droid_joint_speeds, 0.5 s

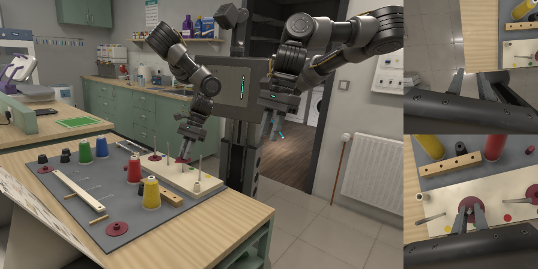R joints 114 -15 -119 125 -69 -13 58, 412 -23 99, 41 -9 -91, -20 -98 0, 17. L joints 133 49 -117 123 -72 18 -46, 472 310 266, 18 -10 -98, -47 -88 0, 30. Torso joints 777. Base. Camera 1160 506 476, -82 -49 -30, -53 85 4

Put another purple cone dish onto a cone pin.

[-0.23, -0.07, -0.17, -0.12, 0.01, -0.19, -0.01, 1.00, 0.00, 0.00, 0.00, 0.00, 0.00, 0.00, 0.00, 0.73, 0.000, 0.000, 0.000, 0.000]
